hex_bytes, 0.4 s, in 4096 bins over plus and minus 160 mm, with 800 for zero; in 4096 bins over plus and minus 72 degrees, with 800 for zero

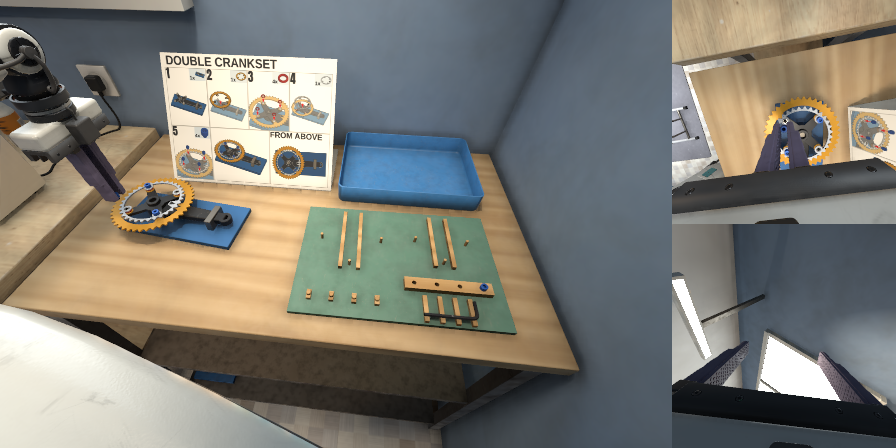R 134 -524 206, -41 -32 85, 15 90 41, 128. L -454 393 442, 0 100 0, 14 0 99, 12. Base. Head 22 48. Camera 1359, 0 74 67, 100 0 0

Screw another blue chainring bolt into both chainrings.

8008008008008008000008138028578007F77DAF24800800800800800
